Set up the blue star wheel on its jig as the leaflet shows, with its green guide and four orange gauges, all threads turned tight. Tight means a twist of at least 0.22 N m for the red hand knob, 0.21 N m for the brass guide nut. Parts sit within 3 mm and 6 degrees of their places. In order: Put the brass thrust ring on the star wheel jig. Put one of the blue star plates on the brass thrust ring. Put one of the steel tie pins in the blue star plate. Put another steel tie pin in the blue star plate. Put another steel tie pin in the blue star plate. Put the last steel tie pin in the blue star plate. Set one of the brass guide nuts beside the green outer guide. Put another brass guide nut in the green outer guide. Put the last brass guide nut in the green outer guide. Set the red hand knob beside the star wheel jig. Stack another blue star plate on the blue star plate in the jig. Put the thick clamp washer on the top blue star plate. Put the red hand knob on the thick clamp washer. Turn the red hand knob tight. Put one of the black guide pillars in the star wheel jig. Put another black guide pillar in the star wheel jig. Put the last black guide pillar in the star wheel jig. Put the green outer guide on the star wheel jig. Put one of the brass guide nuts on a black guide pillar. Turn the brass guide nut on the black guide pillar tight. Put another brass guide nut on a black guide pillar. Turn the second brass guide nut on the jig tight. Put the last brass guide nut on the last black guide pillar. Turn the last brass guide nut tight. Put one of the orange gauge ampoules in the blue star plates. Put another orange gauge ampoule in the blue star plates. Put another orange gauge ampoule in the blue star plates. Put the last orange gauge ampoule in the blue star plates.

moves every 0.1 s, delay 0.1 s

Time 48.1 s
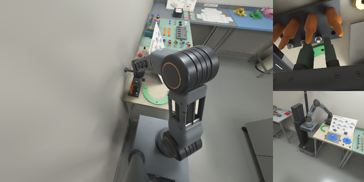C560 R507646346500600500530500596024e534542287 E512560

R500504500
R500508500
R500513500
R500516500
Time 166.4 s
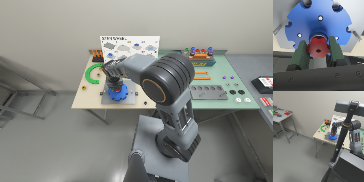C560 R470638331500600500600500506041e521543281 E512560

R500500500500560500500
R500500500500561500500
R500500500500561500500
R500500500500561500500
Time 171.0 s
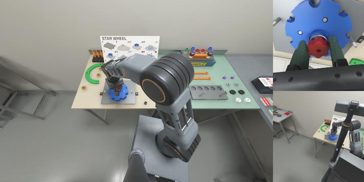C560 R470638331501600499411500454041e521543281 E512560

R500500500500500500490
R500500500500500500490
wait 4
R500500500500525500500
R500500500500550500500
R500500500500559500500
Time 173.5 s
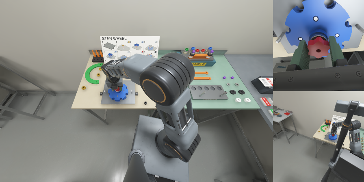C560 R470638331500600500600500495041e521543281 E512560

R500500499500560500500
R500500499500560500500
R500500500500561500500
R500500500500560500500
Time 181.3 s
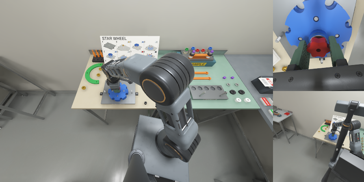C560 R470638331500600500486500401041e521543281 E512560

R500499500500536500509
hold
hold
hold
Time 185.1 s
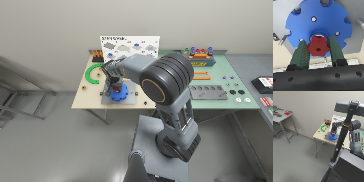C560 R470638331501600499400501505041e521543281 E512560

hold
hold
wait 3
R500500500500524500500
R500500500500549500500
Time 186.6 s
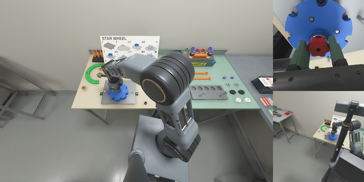C560 R470638331500600499536501593041e521543281 E512560

R500500500500561499500
R500500500500560499500
R500500500500560500500
R500500500500560500500
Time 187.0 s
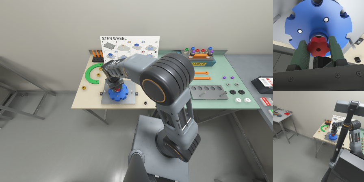C560 R470638331500600499595500532041e521543281 E512560

R500500500500560500500
R500500500500561500500
R500500500500560500500
R500500500500560500500
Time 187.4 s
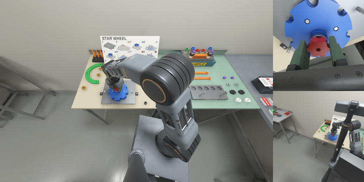C560 R470638331500600500590500456041e521543281 E512560

R500500500500561500500
R500500500500556500500
R500500500500536500500
R500500500500515500500
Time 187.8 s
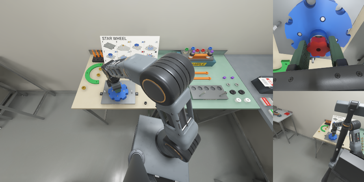C560 R470638331500600500528500404041e521543281 E512560

hold
hold
R500500500500501500510
hold
hold
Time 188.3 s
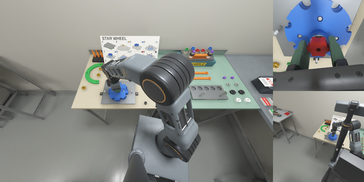C560 R470638331500600500525500403041e521543281 E512560

hold
hold
hold
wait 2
R500493500
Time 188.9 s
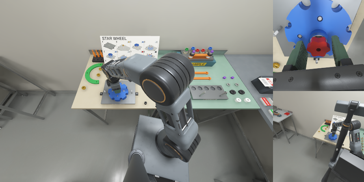C560 R470638331500600500525500403051e521543281 E512560

R502487501
R514485508504502501500
R528488517509505501483
R539488523511506502500
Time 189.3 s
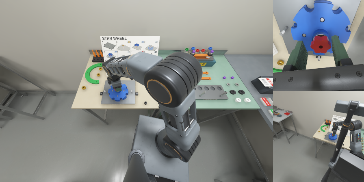C560 R474634334499600504522504403051e523542279 E512560

R544487525511507503500
R549487527511509504500
R550489526509510504500
R549490525507511504500
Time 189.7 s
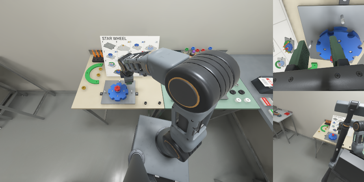C560 R495628346495598521509521403035e536536274 E512560

R550491525505513504500
R550492525503514505500
R550493525502516506500
R549493526501518507500
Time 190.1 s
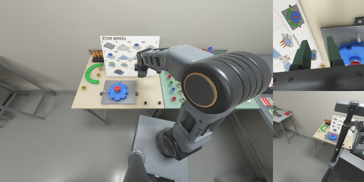C560 R513625355493596527490526404034e542535273 E512560

R549494526500519507500
R548495528499519508500
R546496530499520510500
R544496533500520511500
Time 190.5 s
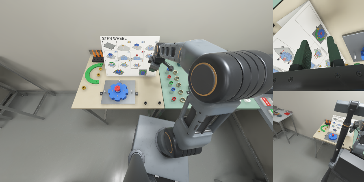C560 R534622367489595529461523411034e547535277 E512560

R542496535500519511500
R539496538501518512500
R536498541502516512500
R532501546504514511500
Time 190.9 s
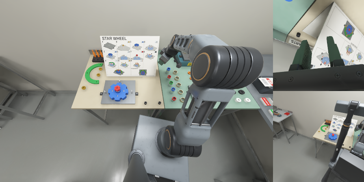C560 R551621382481592533435514425034e553540287 E512560

R526505550505512511500
R516512552506510510500
R506517552507508509500
R494523549507505507500
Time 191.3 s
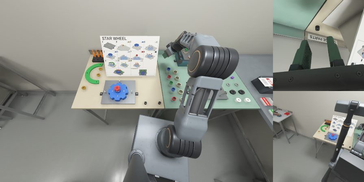C560 R560624403473586543422507438034e560550301 E512560

R484527546506503507500
R475531542505502507500
R471532538505502506500
R470530532505501506500
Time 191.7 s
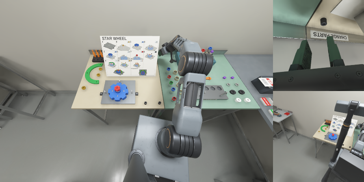C560 R552637424467579551418502443034e560570318 E512560

R471528526504501505500
R479521517503501504500
R486515510
R492507504501500501500
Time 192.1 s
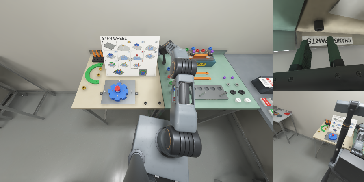C560 R545646431463575554417500444034e557581324 E512560

R496503501
hold
hold
R499503500
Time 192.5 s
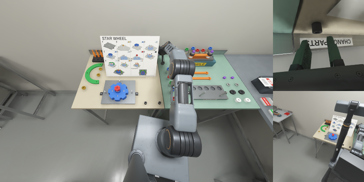C560 R543647432462575555417500444034e557583325 E512560

R499507501
R498512501
R498514501
R498512501
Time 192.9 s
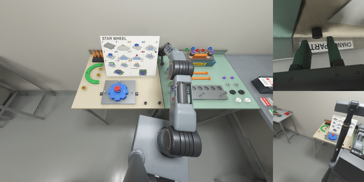C560 R543651432462575555417500444034e556584325 E512560

R499509501
R499506500
hold
hold
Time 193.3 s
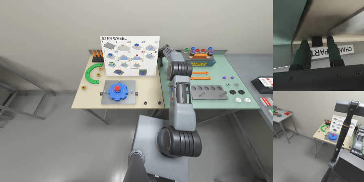C560 R542654433462575555417500444034e556587326 E512560

R501499500500500500466
hold
hold
R500500500
hold
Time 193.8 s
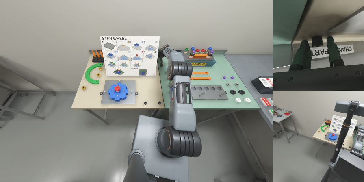C560 R542654433462575555417500444025e556587326 E512560

hold
hold
hold
R500494499501499500500
R501487497501498500500
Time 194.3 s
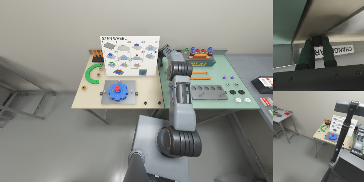C560 R542654433462575555417500444019e556587326 E512560

R507476491501496499500
R513468484501493499500
R520467473500491498500
R526472465498492497500
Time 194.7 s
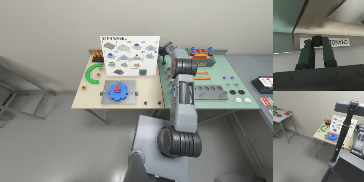C560 R546643428459574553422502438019e559574321 E512560

R526479458497495497500
R523485452496496497500
R517489448496497498500
R510492446497497499500
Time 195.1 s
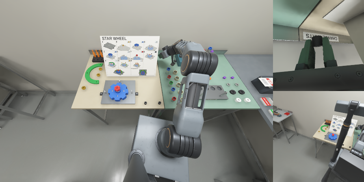C560 R556635409459578548427503432019e563558309 E512560

R499495446499496500500
R490497446501494500500
R480499449502492500500
R471500453502490500500
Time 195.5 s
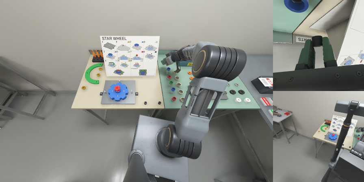C560 R556633389457578545430503428019e562547298 E512560

R464502457502488501500
R459504460502486501500
R456504463501485501500
R455504465500485502500
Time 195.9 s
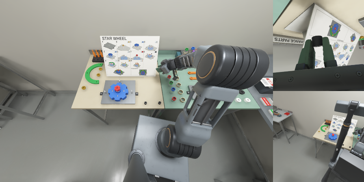C560 R540633369448576539445506416019e555539285 E512560

R454505465500485502500
R453506466499485502500
R452506466498484501500
R453505465498483501500
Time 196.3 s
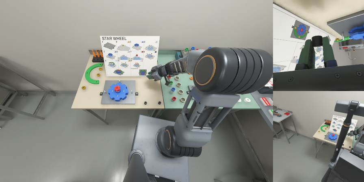C560 R523635356440575529462505408019e551537282 E512560

R455505465498483501500
R457506466498484501500
R460506468498485501500
R465505472498487500500
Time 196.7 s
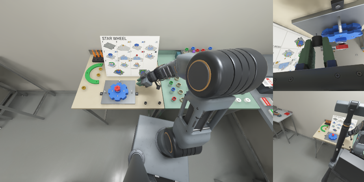C560 R504637341434575512485502401019e546537280 E512560

R475504479498490500500
R484503487499494500500
R493501494499497500500
hold
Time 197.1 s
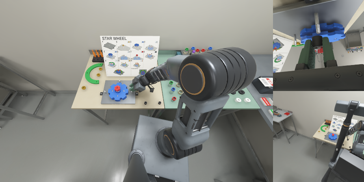C560 R493639332434575501499500400019e542537279 E512560

hold
hold
R500505500
R500510500
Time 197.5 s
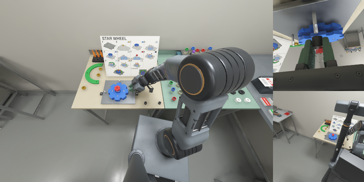C560 R492639331434575499500500400019e542537279 E512560

R500514500
R500515501
R501517500
R501517500
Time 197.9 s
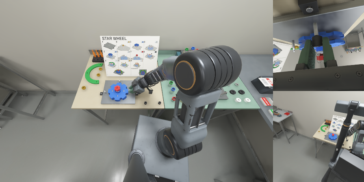C560 R492645331434575499500499400019e541539284 E512560

R500515500
R500512500
R500506500
hold
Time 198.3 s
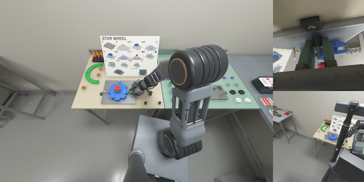C560 R492651331434575499500499400019e539542289 E512560

hold
R500501500500500500510
hold
hold
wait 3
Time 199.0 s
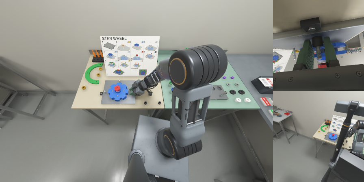C560 R492651331434575499500499400029e539542289 E512560

R500499500
hold
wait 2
R500493500
R500486500500500500507
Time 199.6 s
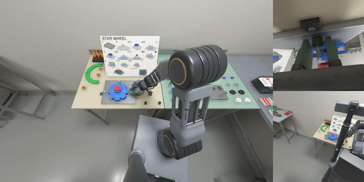C560 R492651331434575499500499400029e539541288 E512560

R503478498500500498500
R508475494500500494500
R520483484500500484500
R532496475500500474500
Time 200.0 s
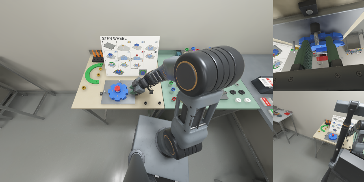C560 R495642329439579500500500400036e542536277 E512560

R538505472500500470500
R539510472500500470500
R537514474500500472500
R534516476500500474500
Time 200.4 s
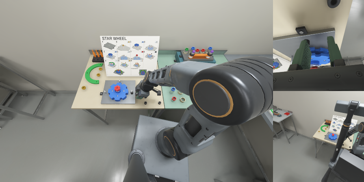C560 R509644319471596500500500400036e544533267 E512560

R524515483500500481500
R514512490500500488500
R506507496
R502503498499500498500
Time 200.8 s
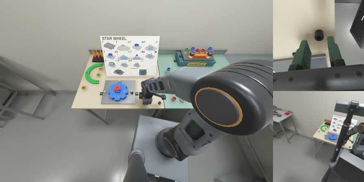C560 R519649312498600500500500400036e543533265 E512560

hold
R500500500
R500501500
R501506500
